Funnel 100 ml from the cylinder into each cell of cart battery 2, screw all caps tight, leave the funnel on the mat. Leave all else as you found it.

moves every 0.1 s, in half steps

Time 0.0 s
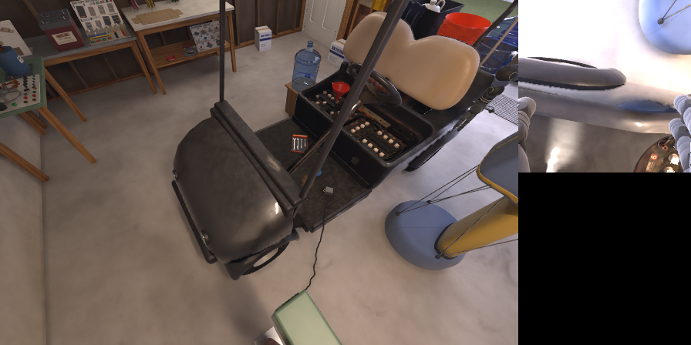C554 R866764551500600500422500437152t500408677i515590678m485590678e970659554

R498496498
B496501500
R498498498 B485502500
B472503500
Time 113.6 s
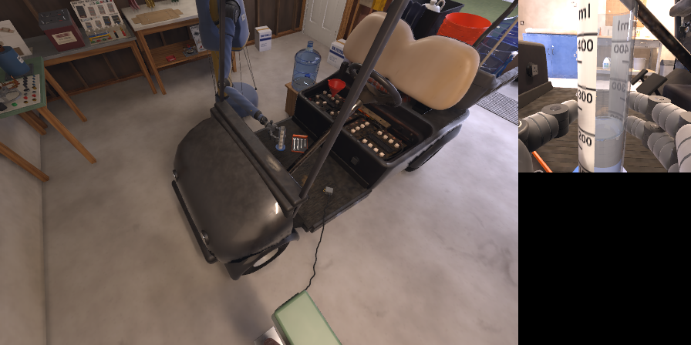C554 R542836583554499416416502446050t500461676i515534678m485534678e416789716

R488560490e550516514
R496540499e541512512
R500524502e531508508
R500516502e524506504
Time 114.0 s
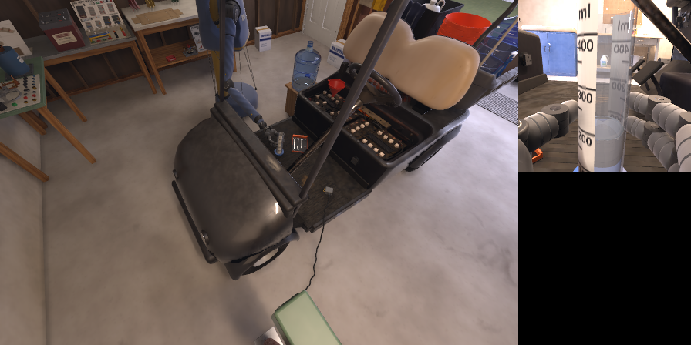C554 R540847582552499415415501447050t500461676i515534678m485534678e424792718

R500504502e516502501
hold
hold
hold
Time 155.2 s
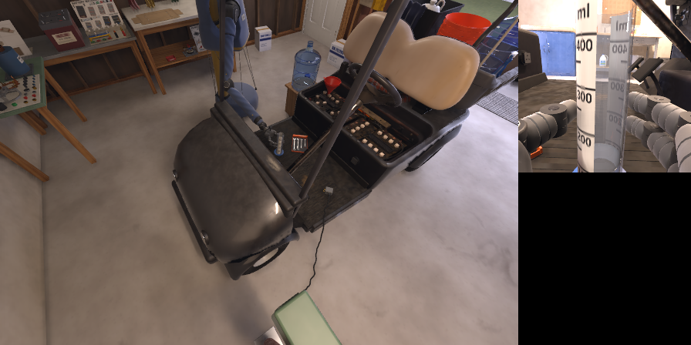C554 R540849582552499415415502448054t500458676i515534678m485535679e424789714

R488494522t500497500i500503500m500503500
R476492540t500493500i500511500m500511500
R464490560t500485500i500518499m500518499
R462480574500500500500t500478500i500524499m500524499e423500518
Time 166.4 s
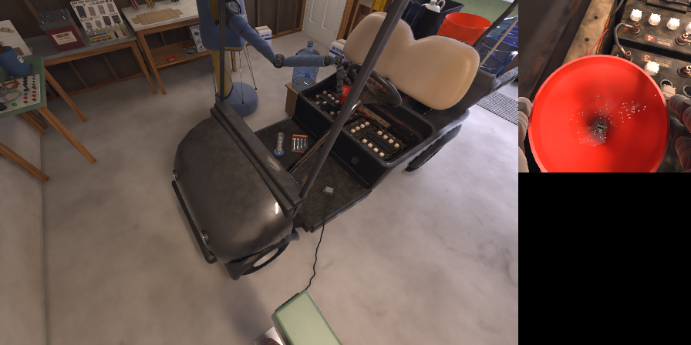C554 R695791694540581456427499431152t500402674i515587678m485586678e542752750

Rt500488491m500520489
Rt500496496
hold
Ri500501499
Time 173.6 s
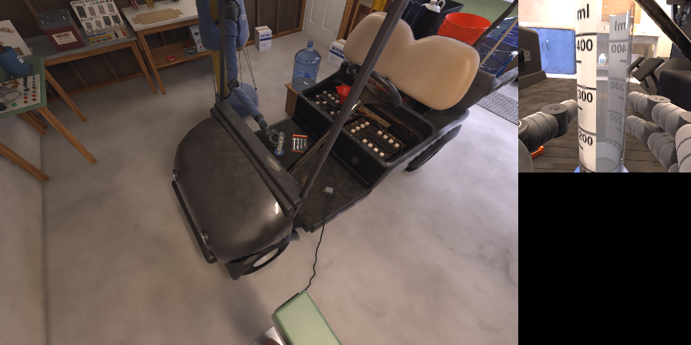C554 R541849582551500414414500449051t500460677i515534678m485535679e434803737

Rt500527492
R502492502t500528491i500477493m500475492
R502474502e489496492
R500450502e477496492
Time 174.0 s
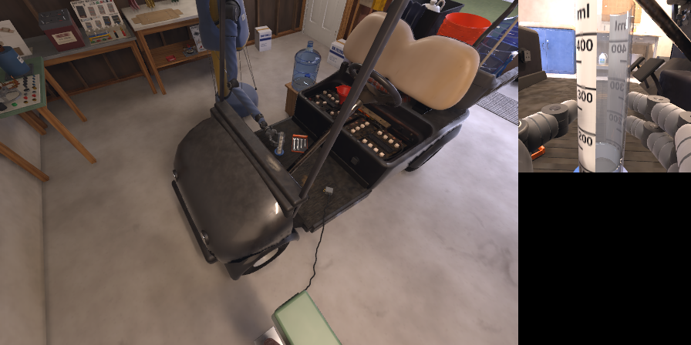C554 R541847583551500414414500449050t500461676i515533678m485534678e433803736

R507426505500498500500e472498499
R519412516500496500500e473500501
R538406527498494500500e482498501
R550410536498492500500e490498500
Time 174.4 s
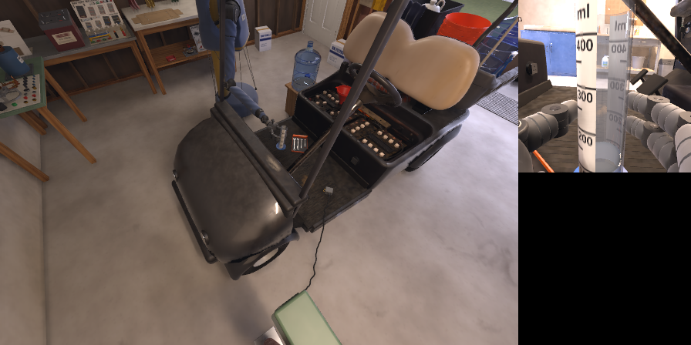C554 R546830586554501416416500446050t500461676i515533678m485534678e426803737

R560412540498490500500e496500497
R561412542498490498500e501498496
R559412544500490498500e503496493
R559412542500490500500e506496491
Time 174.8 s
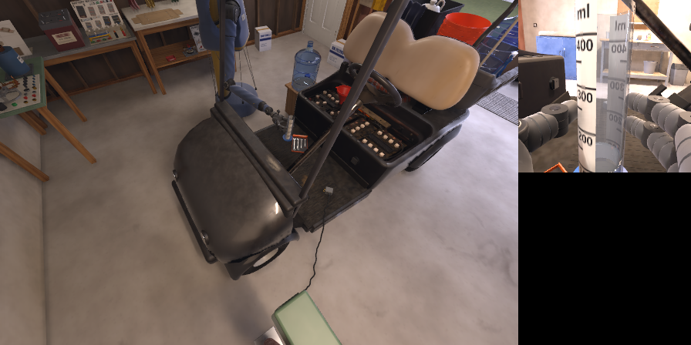C554 R559811595559500419419500441050t500461676i515533678m485534678e425803737

R561414542498490500500e512496488
R563416544498490500500e516496489
R564420547498490500500e521494488
R566422549498488498500e523494486
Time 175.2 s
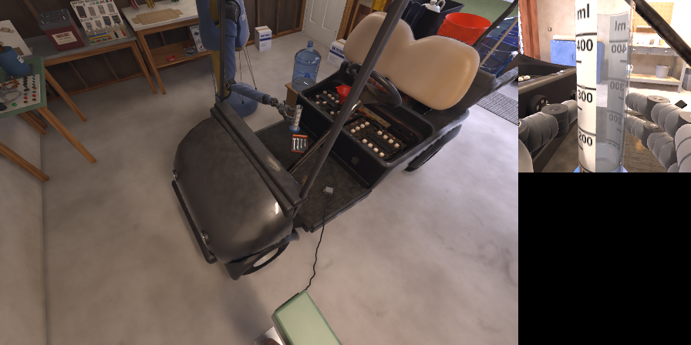C554 R574794605565500424424500435050t500461676i515533678m485534678e428802735

R568428551500488498500e525494486
R570432552500488500500
R573432553500486500500
R575436557500486500500
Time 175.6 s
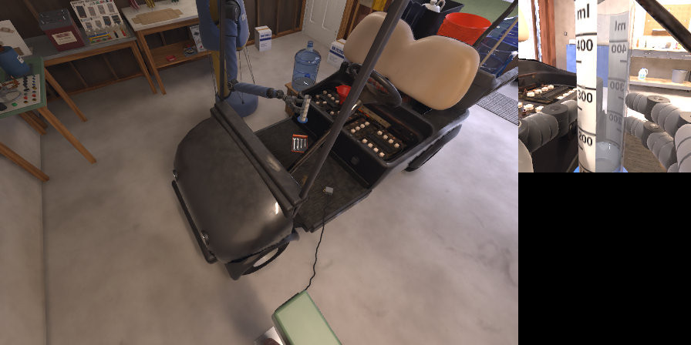C554 R590779616571501430430500429050t500461676i515533678m485534678e435801732

R575436557498486500500e538490483
R575442557498486500500e540488481
R577448555500486498500e545488486
R579456558500486500500
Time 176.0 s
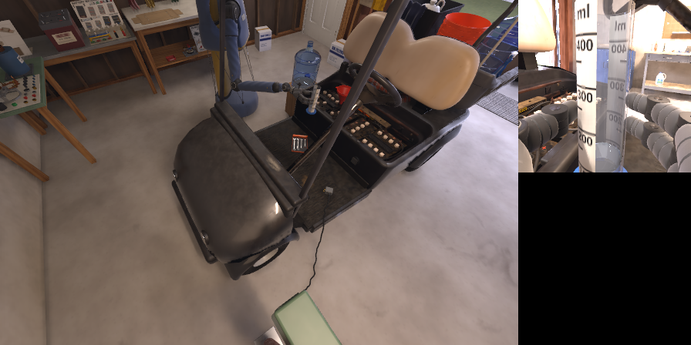C554 R608767629578500437437500422050t500461676i515533678m485534678e445799730

R581464558500488500500
R584470561500490500500
R586478563498490500500e564492506
R586486563500490500500e562490508
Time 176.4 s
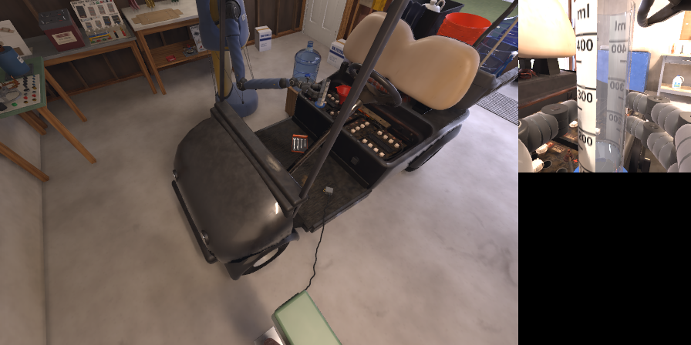C554 R627762642583500444444500417050t500461676i515533678m485534678e458797731

R588494561500490500500e567490513
R590494564500490500500e568490515
R588496563500490500500e566488515
R584496561500490500500e564486516
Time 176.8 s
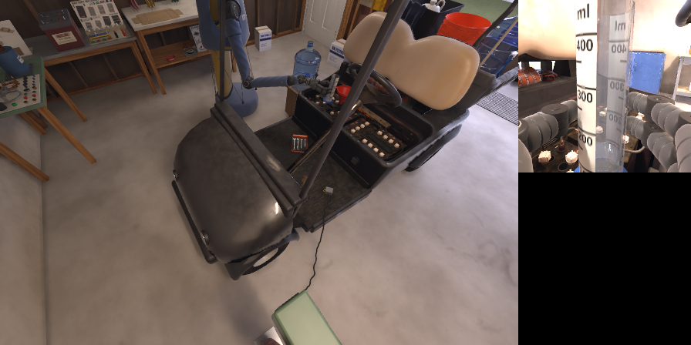C554 R648762656586500450450500414050t500461676i515533678m485534678e473795734

R575500553500490500500e558486515
R566506547498492502500e549486509
R557514543490496510500
R548518538480498521500
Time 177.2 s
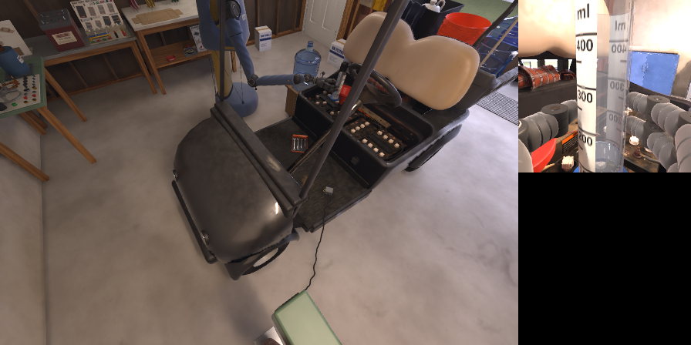C554 R664765666589502454454495411050t500461676i515533678m485534678e485792737

R537520529477498524500
R528526524477500524500
R523526519477500522500
R519526518479500523500
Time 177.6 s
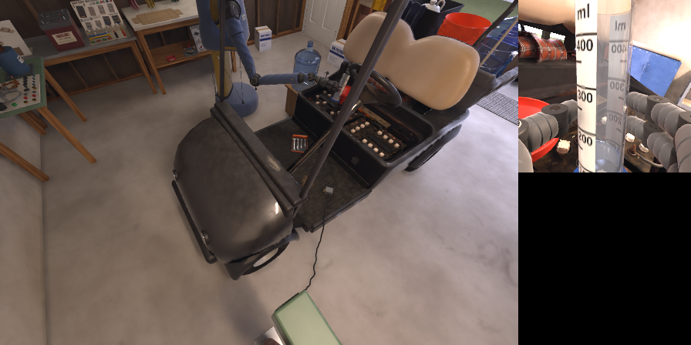C554 R671771672588510453458471414050t500461676i515533678m485534678e489789734

R514516513484500517500
R510510510490500512500e510488488
hold
hold
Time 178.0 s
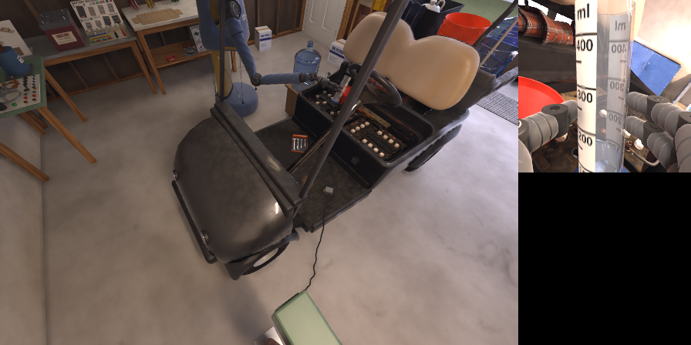C554 R674775673587514452461460417050t500461676i515533678m485534678e491787732

hold
hold
hold
hold
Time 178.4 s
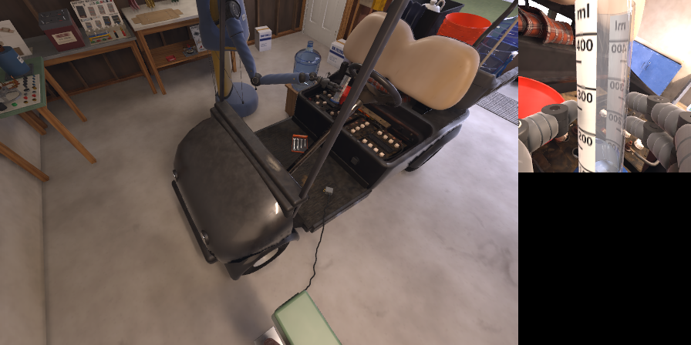C554 R674775673587514452461461417050t500461676i515533678m485534678e491787732

hold
R493500505492500511500
R487504506482498519500
R491506504477498522500
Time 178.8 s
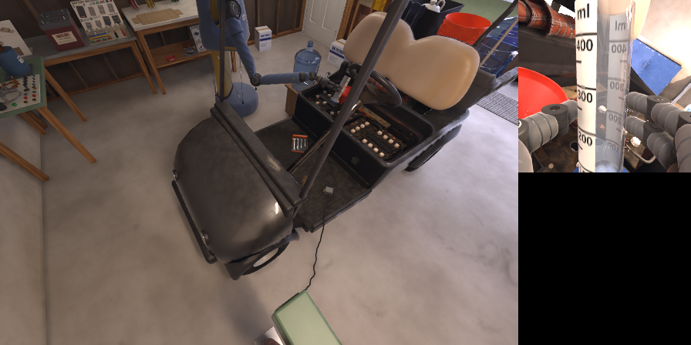C554 R672776674586517452464453419050t500461676i515533678m485534678e490786730

R497510504477500526500
R500514502477502526500
R496518499475500526500
R496512497475500526500e508474471
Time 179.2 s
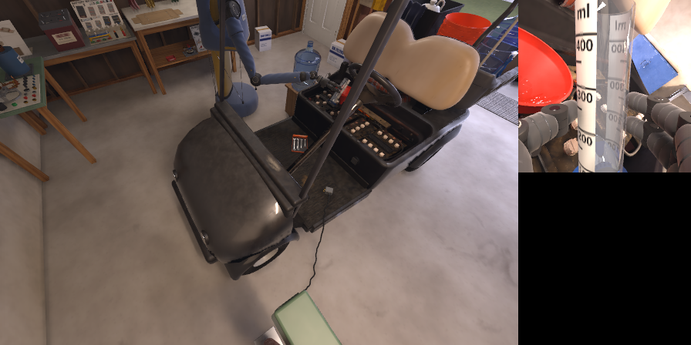C554 R672781674582525448476433430050t500461676i515533678m485534678e491782725

R496506499475500526500
R494498497475500526500
R494492499477500526500
R494488499477500526500
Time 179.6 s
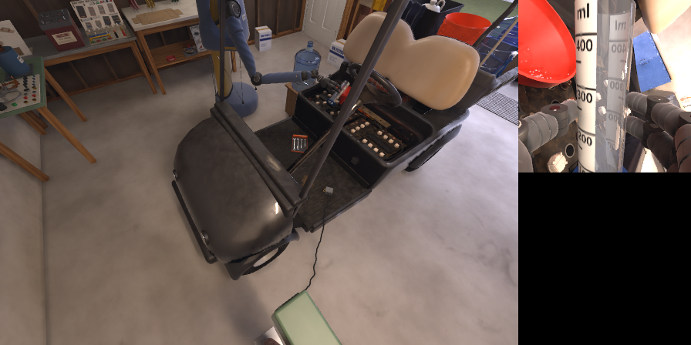C554 R671782673576530443491417445050t500461676i515533678m485534678e492776718

R496486499477500524500
R498480500479500523500
R498480500482500521500
R500480502484500517500
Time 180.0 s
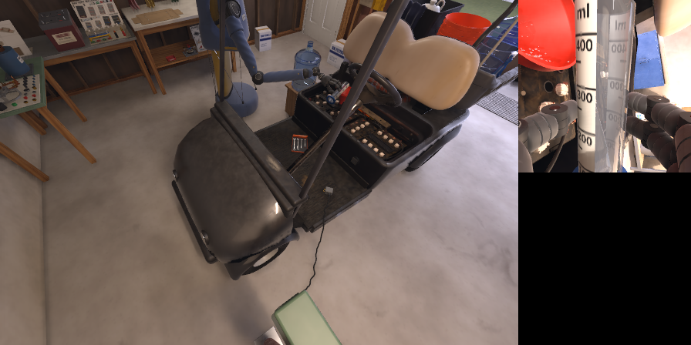C554 R670779672571533438506409459050t500460676i515533678m485534678e495770713

R499482504487500514500e517476485
R500482502490500512500
R498486500490500510500
R499488504490500510500
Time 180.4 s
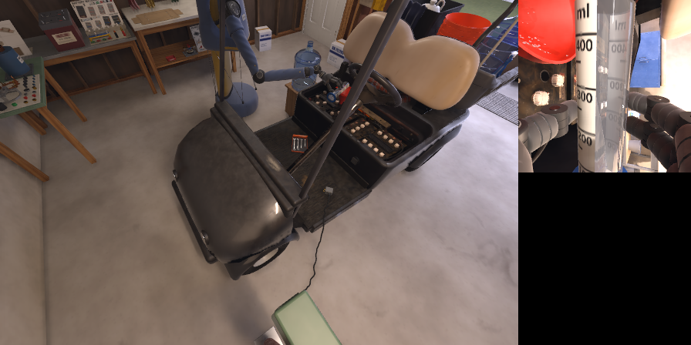C554 R670777672568534435515407467050t500460676i515533678m485534678e498766710

R501486504490502510500
R501486504490502510500
R501488504490500510500
R501486504490500508500
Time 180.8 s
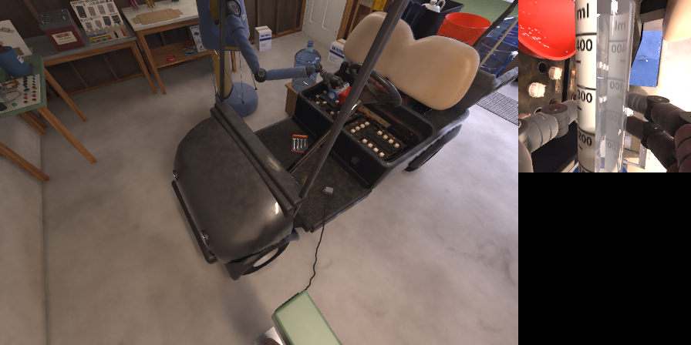C554 R671775673565534432522406474050t500460676i515533678m485534678e501762708

R501488504492500511500
R503486507492500511500
R503486507490500510500
R503488507490500510500
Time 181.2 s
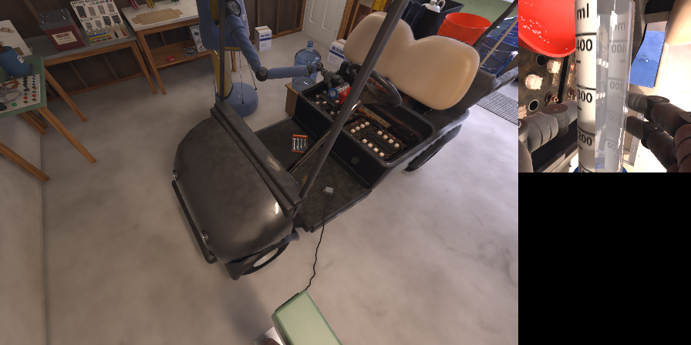C554 R671774673562534429529406480050t500460676i515533678m485534678e504758707

R503488505492500509500
R501490504495500505500
hold
hold
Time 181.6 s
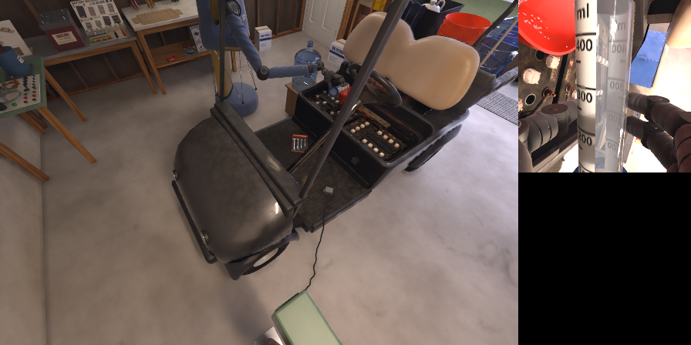C554 R672773674561534428533407484050t500460676i515533678m485534678e505756706

R500496502
hold
hold
hold
